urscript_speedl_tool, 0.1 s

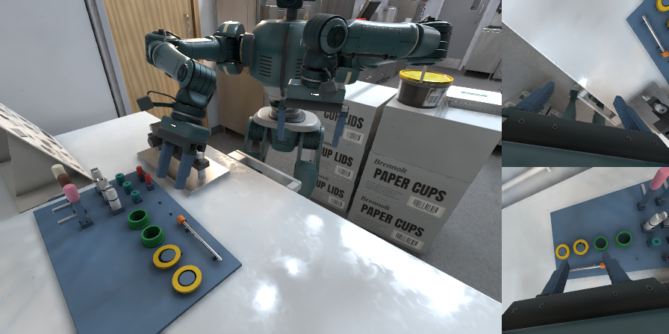R -162 321 427, -28 85 -44, -72 12 69, 61. L 133 265 512, 0 100 0, -97 0 24, 110. Base. Camera 498, 1 56 83, 100 -2 0

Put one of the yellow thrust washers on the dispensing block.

speedl(in_tool([0.000, 0.000, 0.000, 0.00, 0.00, 0.00]), a=5) # right
rq_move(113) # right
speedl(in_tool([0.000, 0.000, 0.000, 0.00, 0.00, 0.00]), a=5) # left
rq_move(0) # left
set_base([0.022, 0.006, 0.06])
